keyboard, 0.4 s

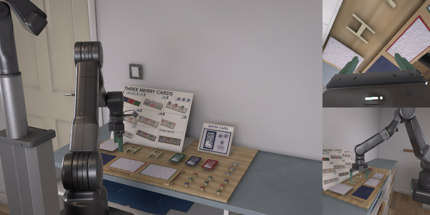R -215 686 1607, 0 100 -1, 29 -1 -96, 109. Base. Camera 756, 0 30 95, 100 2 0

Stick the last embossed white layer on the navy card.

> a19 f2 w44 q16
